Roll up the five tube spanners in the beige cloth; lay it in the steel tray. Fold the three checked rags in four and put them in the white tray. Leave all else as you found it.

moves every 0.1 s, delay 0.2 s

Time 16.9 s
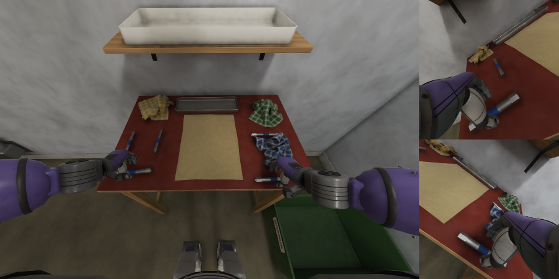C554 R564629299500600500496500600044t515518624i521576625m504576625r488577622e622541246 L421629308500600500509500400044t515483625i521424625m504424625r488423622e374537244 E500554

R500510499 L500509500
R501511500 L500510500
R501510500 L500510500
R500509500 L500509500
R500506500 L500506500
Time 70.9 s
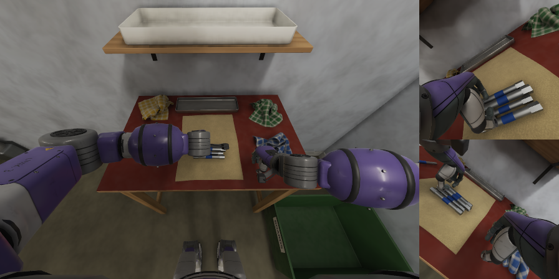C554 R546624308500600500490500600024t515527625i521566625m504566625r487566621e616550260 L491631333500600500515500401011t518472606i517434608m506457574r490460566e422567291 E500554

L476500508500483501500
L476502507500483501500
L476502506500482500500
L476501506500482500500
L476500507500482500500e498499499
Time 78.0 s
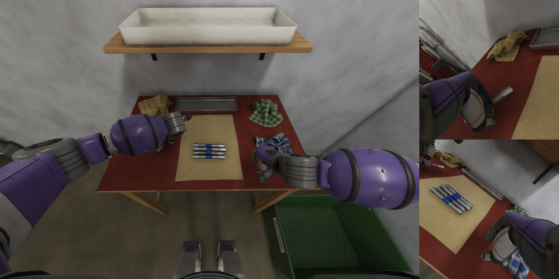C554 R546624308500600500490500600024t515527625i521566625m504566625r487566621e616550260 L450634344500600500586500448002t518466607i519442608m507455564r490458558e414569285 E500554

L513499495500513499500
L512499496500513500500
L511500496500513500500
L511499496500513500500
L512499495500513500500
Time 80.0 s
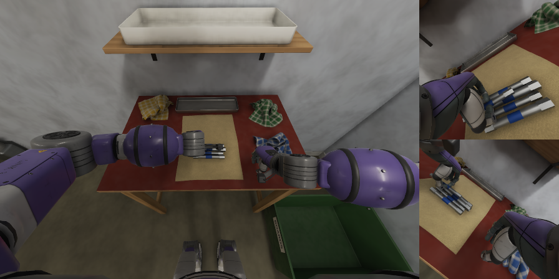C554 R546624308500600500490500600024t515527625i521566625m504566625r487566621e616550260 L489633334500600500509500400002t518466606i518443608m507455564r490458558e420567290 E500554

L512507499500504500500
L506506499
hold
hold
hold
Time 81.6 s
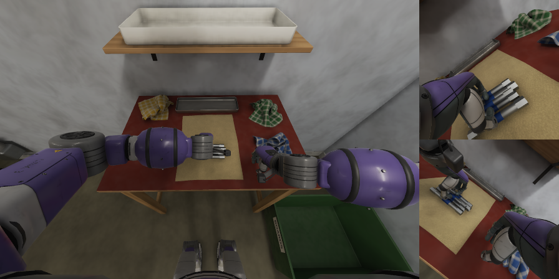C554 R546624308500600500490500600024t515527625i521566625m504566625r487566621e616550260 L498636333500600500497500400011t518472607i518435608m507457569r490459562e425569291 E500554

R499500500t500498500i500503500m500502500r500503500 L499499500m500500502
R495501500500501500500t500494500i500506500m500506500r500506500 L498492499500499500500r500500501
R491501499i500506500r500506500 L496485497500498500500
R485502499500502500500 L489485490500498500500e487492499
R480502499500503500500 L481490481e479493494
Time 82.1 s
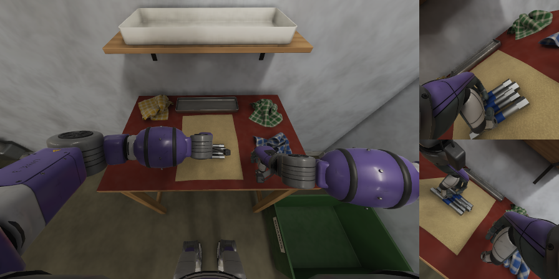C554 R544625308499600500491500600031t515524625i521570625m504570625r487570621e615550260 L497634332500600500498500400011t517472607i517435608m507457574r490460566e424569291 E500554

R477503498500504500500 L474496474500499500500e473496488
R477503498500504500500 L472501471
R477504498500504500500 L472502470
R478504498500504500500 L472503470
R479507498 L472503471
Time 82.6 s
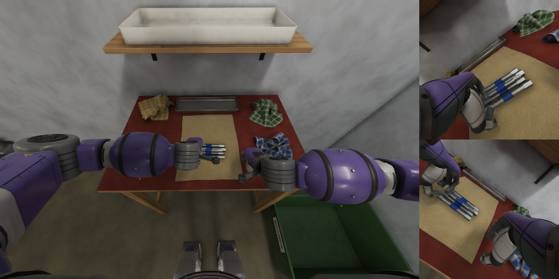C554 R534626308499600500497500600036t515521625i521572625m504572625r487573621e608558267 L486631321500600501500501400011t517472607i517435608m507457574r490460566e414566287 E500554

R482509499 L474504472e476496481
R486509499 L483506476e484498486
R490508499500501500500 L492508483
R495505500 L498507491
R498502500500500500500
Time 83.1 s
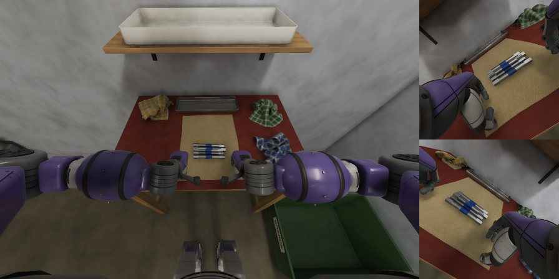C554 R525630307500600500500500600036t515521625i521572625m504572625r487573621e600566273 L474633307500600500500500400011t517472607i517435608m507457574r490460566e401565276 E500554

L500500500
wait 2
L500500500t500503504i499496506m499500505r500500501
Lt501513514i498484515m499498520r500502513
Lt501525517i500470516m498478542r499493537
Lt500533512i502467509m498445545r497456554
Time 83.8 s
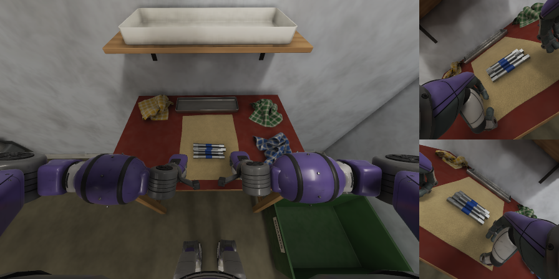C554 R523630307500600500500500600036t515521625i521572625m504572625r487573621e598567273 L474634306500600500500500400012t517472607i517434609m506457575r490460566e400566275 E500554

Lt499528504i505477502m499446531r498438543
Lt497517500i504492500m500461510r499446519
Li503497499m500481500r500474501
Lt498502499r500486497
Rt500498500i500502500m500502500r500502500 Lt499497501i501503501m500503500r500498498
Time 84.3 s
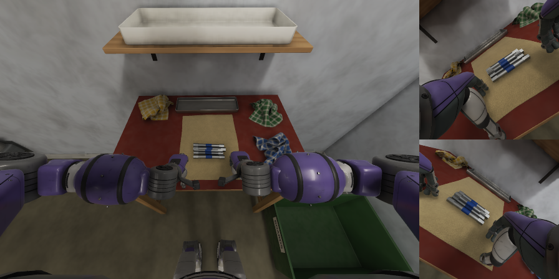C554 R524630307500600500500500600036t515521625i521572625m504572625r487573621e598567273 L474634306500600500500500400092t517508624i519396625m504407626r488414624e400566275 E500554

Rt500496500i500504500m500504500r500504500 Lt500492501i500507500m500512500r500506499
R500501500 Lt500486501i500509500m500512500r500511500
R500502500 L500501501t500487500i500508499m500512500r500512500
R500503501 L500501501499500500500t500489500i500509499m500512500r500512500
R500503501 L500500501t500489500i500511500m500512500r500512500
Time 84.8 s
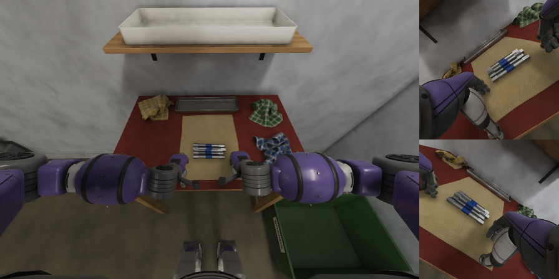C554 R524631307500600500500500600042t515518625i521576625m504576626r487576621e598567273 L474634306500600500500500400083t515504625i521405626m504406625r488404622e400566275 E500554

R500502501 L500500501t500487500i500512500m500512500r500512500
R500502501499500500500 L500500501i500510500m500505500r500505500
R500502501 L500501501t500497500i500505500m500504500r500505500
R500502501 Lt500497500i500503500
R500503501 L500500501499500500500m500502500
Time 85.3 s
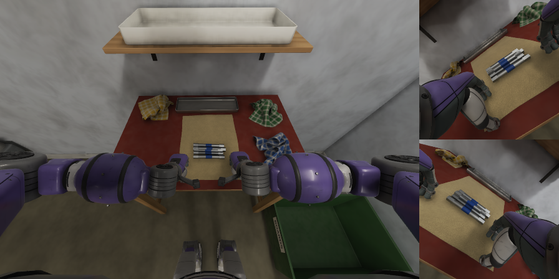C554 R524632307500600500500500600044t515518625i521576625m504576626r487577621e598568273 L474634306500600499500499400049t515485624i521421625m504422625r488421622e400566275 E500554

R500503501e499498503 L500500501t500499500m500501500
R500503501 Lt500498500i500502500m500501500
R500502501499500500500 L500501501t500499500i500501500m500499500
R500502500 Lm500499500
R499502501 L500500501i500499500
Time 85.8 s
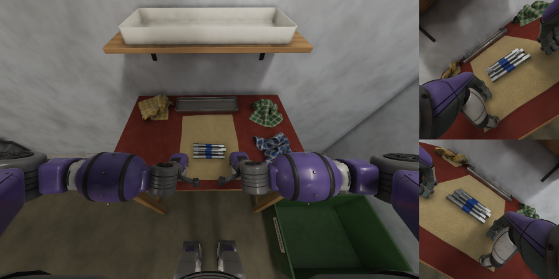C554 R524633308500600499500501600044t515518625i521576625m504576626r487577621e597567274 L474634307500600498500498400044t515483624i521424625m504424625r488423622e400566276 E500554

L500500501
R500502500 L500501501m500501500
R501503500 L500502500
R501504500 L500504500
R500505500 L500505500
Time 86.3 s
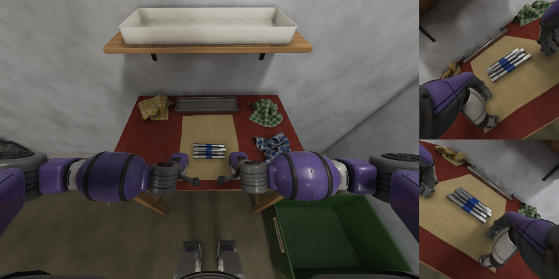C554 R523634308500600498500502600044t515518625i521576625m504576626r487577621e597567274 L474634307500600499500499400044t515482624i521424625m504423625r488423622e400566276 E500554

R499504500 L500504500
R500503500 L500503500
R500502500
Lm500499500
L500502500499500500500
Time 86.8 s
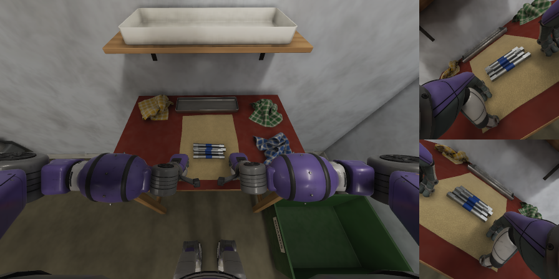C554 R523636308500600499500501600044t515518625i521576625m504576625r487577621e597568274 L474636307500600499500499400043t515482624i521424625m504424625r488423622e401567275 E500554

hold
hold
Rm501501500
Li501500500
hold
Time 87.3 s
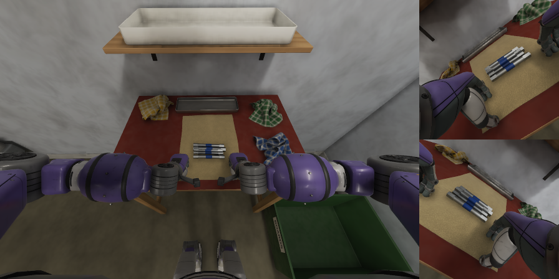C554 R524636308500600499500501600043t515517625i521576625m504576625r487577621e597568274 L474636307500600499500499400043t515482624i521424625m504424625r488423622e401567275 E500554

Rm500501501
Rt500503500i500498501m500499501r500498500 Lt500498500i500502500m500501500r500502500
R500501501501500500500t500506499i500495500m500496500r500495500 L500502500501500500500t500495500i500505500m500504500r500505500
R500501502503500500500t500506500m500495500 L500501501503500500500
R500501502503500500500t500505500i500494500m500495500r500495500 L500501502503500500500t500495500m500504500r499505500
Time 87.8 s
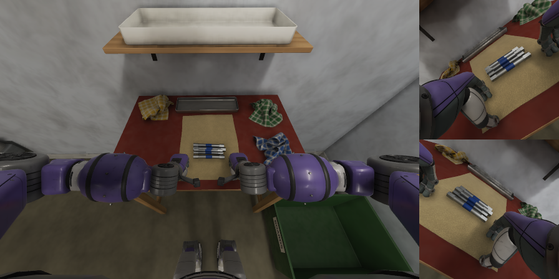C554 R523636308500600499500501600043t515518625i521576625m504576625r487576621e597568274 L474636307500600499500499400043t515482624i521424625m504424625r488423622e401567275 E500554

R500501503i500495500m500495500r500495500 L500502504t500495500i500504500m500504500r499505500
R501502504t500505500i500495500m500495500r500495500 L500502504t500495500i500504500m500504500r500505500
R501502504i500494500m500495500r500495500 L499502505t500495500i500504500m500504500r500505500
R501502504t501505500i500494500m500495500r500495500 L499502505t500494499i500504500m500504500r500505500
R500502505t501506500i500494500m500495500r500495500 L499502505t500494499i500504500m500504500r500505500
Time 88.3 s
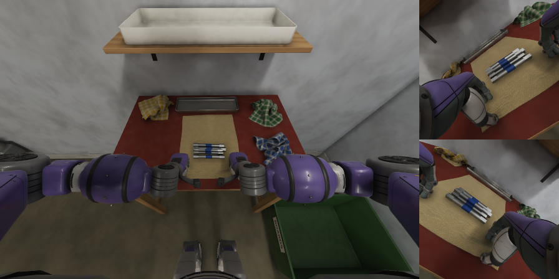C554 R523636310500600502500498600030t514523625i521568626m504568625r487568621e596569274 L474636309500600502500502400032t515478625i521431625m504431625r487431622e401567275 E500554

R501502505t501506500i500494500m500495500r500495500 L499502504t500494499i500504500m500504500r500505500
R501502505t500506500i500494500m500495500r500495500 L499502504t500496500i500504500m500504500r500505500
R501502505t500506500i500494500m500495500r500495500 L500502504t500497500i500504500m500504500r500505500
R501502504t500506500i500494500m500495500r500495500 L500502505t500497500i500504500m500504500r500506500
R501502504t500507500i500494500m500495500r500495500 L499502505t501496500i500505500m500504500r500506500
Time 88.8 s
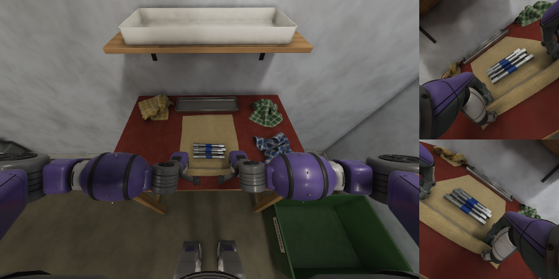C554 R523636311499600502500498600016t515529625i521559626m504561625r487561621e596568274 L474636310500600502500502400020t515472624i521437625m504437625r487439622e401567276 E500554

R501502505t501507499i500493499m500495500r500495500 L499502504t501496500i500505500m500504500r500506500
Rt500507500i500493499m500495500r500495500 L499502503t501496500i500505500m500504500r500506500
Rt500507500m500495500r500495500 Lt500496500i500505500m500504500r500506500
Rt500502500i500496499m500495500r500495500 Lt500495500i500505500m500505500r500506500
Rm500495500r500495500 Lt500495500i500505500m500505500
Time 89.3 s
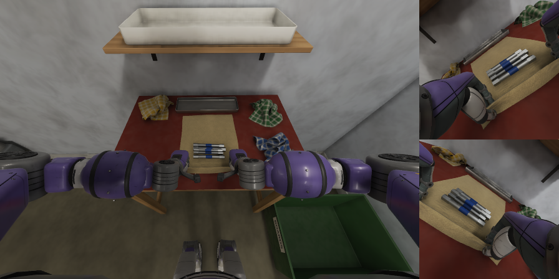C554 R523636313500600502500498600002t515536625i521551626m504554625r487554622e596568275 L474636312500600502500502400012t515469624i521443625m504442625r487447622e401567276 E500554

Rt501511497i499495498m500499499 Lt500495500i500505499m500505500
Rt502518495i499491497m500498498 Lt500495500i500506499m500505500
Rt502524491i499488495m500497496 Lt500494500m500505500
Lt500495499i499503499m500501499
Rt502523492m500495498 Lt501487496i499508497m500503498
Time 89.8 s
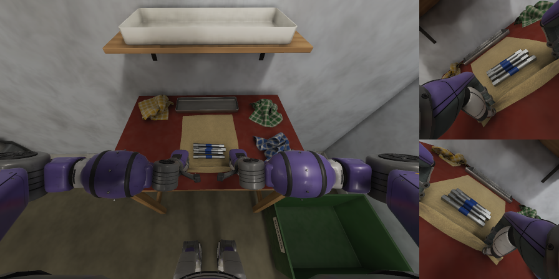C554 R523636313499600502500498600000t515537625i521550626m504550626r487547622e596568275 L474636312500600502500502400001t515465625i521449626m504449626r487453622e401566276 E500554

Rt502522492 Lt502481493i498512495m500505497
Lt502480493i499513495
Lm501506498
hold
Lm501506497
Lt501480493
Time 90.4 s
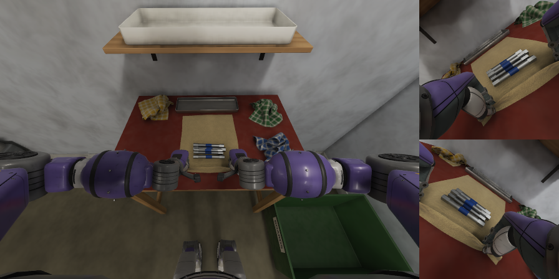C554 R523636313500600502500498600000t515538625i525549625m504549625r487547622e596568275 L474636312500600502500502400000t515463625i523450626m504451625r487453622e401567276 E500554

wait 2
R500499501499500500500 L500499500499500500500e500496504
R500495502498500500500 L500495502498500500500
R501490505497500500500 L500490504497500500500
R501486506496500500500 L499486506496500500500i496512495
R500486508495500500500 L499487508495500500500
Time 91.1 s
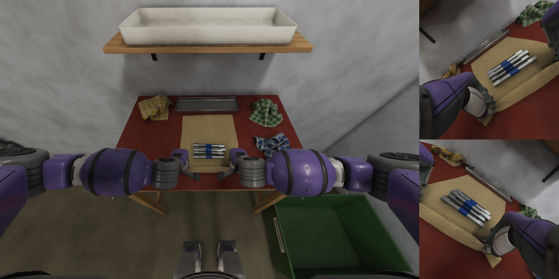C554 R523635313499600500500500600000t515538625i525549625m504549625r487547622e596568275 L474635312500600500500500400000t516462625i523450626m505451626r487453622e401565277 E500554

R500489510495500500500e499488510 L500489510494500501500
R500491512494500500500 L500491511494500501500
R500492512494500500500 L500492512494500500500
R500494512494500500500 L499494512494500500500
R500495512494500500500 L499495512494500500500
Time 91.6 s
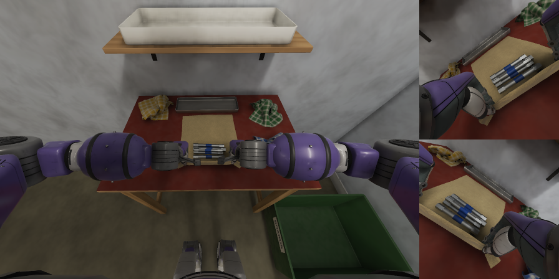C554 R523628318499600491500509600000t515538625i525549625m504549625r487547622e596562279 L474629317500600491500491400000t515462625i520449626m505451626r487453622e401560281 E500554

R500497512494500499500 L499497513494500500500
R500498512494500500500 L500498512494500500500
R501499512494500500500 L500499512494500500500
R501498513494500500500 L500498512494500500500
R500499513495500500500 L499499512494500500500
